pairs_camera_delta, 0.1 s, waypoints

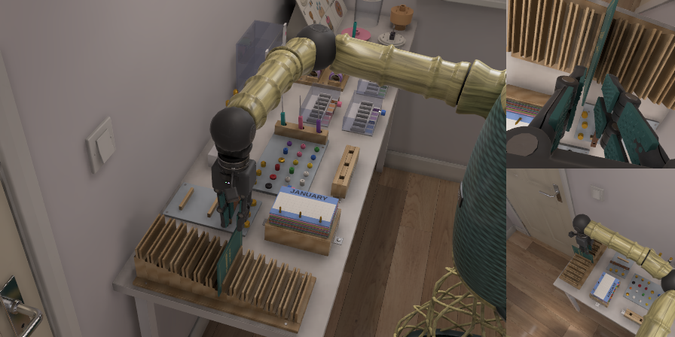R -39 103 1295, 0 77 63, -95 -21 25, 22. Base. Camera 1091, 1 -77 -64

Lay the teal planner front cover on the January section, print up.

position x=+0 y=-1 z=+0 rotation rx=-0.1 ry=+0.0 rz=+0.1 | base forward=+1 left=+0 turn_left=+0.0
